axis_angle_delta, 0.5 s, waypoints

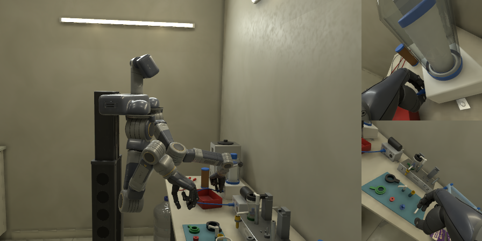R 269 -370 194, 1 0 -100, 99 16 1, 23, tips 15 28 124, 24 66 126, 7 66 125, -10 40 66, -21 40 59. L 473 236 46, 6 4 -100, 35 -94 -2, 7, tips 13 -38 122, 24 -60 127, 5 -60 127, -10 -43 56, -22 -41 51. Base. Camera 274 -1431 622, -2 99 -10, 100 2 2

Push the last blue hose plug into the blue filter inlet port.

right position: 0.2 -0.1 -0.1; rotation: 0.21 0.98 0.00 0.1; gripper: 2.3; thumb: 0.0 0.0 0.0; index: 0.0 0.0 0.0; middle: 0.0 0.0 0.0; little: 0.0 0.0 0.0
left position: 1.8 -0.9 -0.1; rotation: -0.31 -0.51 -0.81 2.3; gripper: 0.0; thumb: 0.9 -3.9 -2.4; index: -0.7 3.1 -1.5; middle: -0.1 2.8 -1.6; ring: 0.0 0.0 0.0; little: 0.0 0.0 0.0
base: 0.0 0.0 0.0
